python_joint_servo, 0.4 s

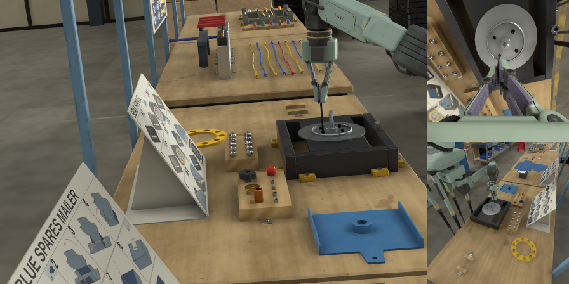R joints -66 106 62 125 62 102 42, 570 -2 180, 3 1 -100, -95 30 -3, 4. Torso joints 618. Base. Camera 797 1758 614, 4 -96 -29, -100 -1 -9
arm.servo_j([-1.156, 1.851, 1.084, 2.175, 1.084, 1.781, 0.735])
arm.gripper.move(0.004)
torso.move(0.618)
base.move(0.000, 0.000, 0.000)

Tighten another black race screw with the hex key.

arm.servo_j([-1.153, 1.836, 1.087, 2.172, 1.081, 1.768, 1.653])
arm.gripper.move(0.000)
